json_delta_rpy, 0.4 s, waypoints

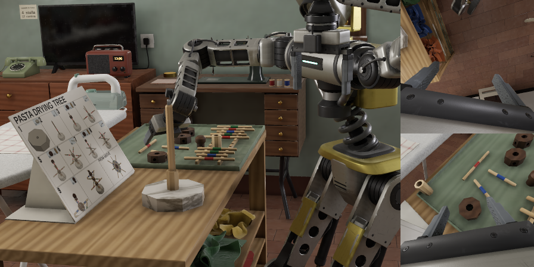R 433 -359 884, 12 -75 -65, -99 -15 0, 77. L 300 345 1135, 0 0 -100, -42 91 0, 110. Base. Camera 1076 1549 1391, -37 -90 -24, -92 39 -4

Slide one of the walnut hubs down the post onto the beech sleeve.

{"right": {"position": {"x": 3.3, "y": -18.8, "z": -60.4}, "rotation": {"roll": -0.1, "pitch": -0.3, "yaw": -0.2}}, "left": {"position": {"x": 0.1, "y": 0.0, "z": 0.0}}}
